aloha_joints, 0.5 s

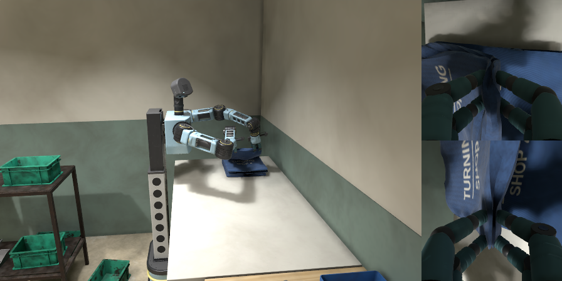R joints 74 39 -80 121 -102 59 -13, 405 39 159, 13 59 -79, 11 -80 -58, 4, tips 19 -10 131, 19 10 130, -19 9 130, -19 -11 132. L joints 100 -3 -108 56 -91 92 -30, 578 40 158, 19 34 -92, 9 -94 -33, 4, tips 18 9 128, 19 -11 129, -19 -12 130, -19 8 128. Torso joints 693. Base. Camera 90 -1978 801, 8 96 -27, 100 -9 -2
[1.751, -0.045, -1.887, 0.974, -1.595, 1.598, -0.529, 0.04, 0.018, 0.009, 0.128, 0.019, -0.011, 0.129, -0.019, -0.012, 0.130, -0.019, 0.008, 0.128, 1.300, 0.673, -1.388, 2.106, -1.785, 1.034, -0.230, 0.04, 0.019, -0.010, 0.131, 0.019, 0.010, 0.130, -0.019, 0.009, 0.130, -0.019, -0.011, 0.132, 0.693, 0.000, 0.000, 0.000]

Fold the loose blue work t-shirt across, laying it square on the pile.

[1.687, -0.150, -1.934, 0.927, -1.670, 1.511, -0.422, 0.00, 0.018, -0.009, 0.118, 0.019, 0.022, 0.107, -0.019, 0.022, 0.107, -0.019, -0.021, 0.109, 1.218, 0.817, -1.426, 2.170, -1.863, 0.945, -0.318, 0.00, 0.019, 0.017, 0.115, 0.019, -0.026, 0.105, -0.019, -0.027, 0.105, -0.019, 0.029, 0.102, 0.693, 0.000, 0.000, 0.000]
